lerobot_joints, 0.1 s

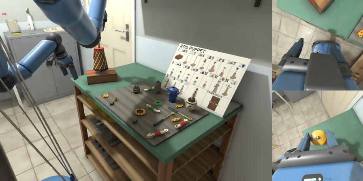R joints -32 52 72 15 -90 159, 656 210 344, 33 50 -80, 84 -54 0, 53. L joints 4 -7 126 3 -105 -9, 425 232 107, 25 -3 -97, -9 -100 0, 94. Torso joints 673. Base. Camera -197 -653 520, 74 50 -45, 56 -83 0
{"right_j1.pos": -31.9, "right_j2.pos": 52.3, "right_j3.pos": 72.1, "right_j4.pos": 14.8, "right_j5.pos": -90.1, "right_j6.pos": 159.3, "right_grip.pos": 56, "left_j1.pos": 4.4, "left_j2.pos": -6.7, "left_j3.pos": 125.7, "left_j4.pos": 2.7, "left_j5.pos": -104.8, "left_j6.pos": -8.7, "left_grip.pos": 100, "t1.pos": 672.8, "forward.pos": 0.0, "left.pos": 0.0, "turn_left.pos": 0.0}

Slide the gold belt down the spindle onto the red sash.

{"right_j1.pos": -31.9, "right_j2.pos": 51.2, "right_j3.pos": 72.0, "right_j4.pos": 14.8, "right_j5.pos": -89.0, "right_j6.pos": 159.0, "right_grip.pos": 45, "left_j1.pos": 4.4, "left_j2.pos": -6.7, "left_j3.pos": 125.7, "left_j4.pos": 2.7, "left_j5.pos": -104.9, "left_j6.pos": -8.7, "left_grip.pos": 100, "t1.pos": 672.7, "forward.pos": 0.0, "left.pos": 0.1, "turn_left.pos": 0.0}
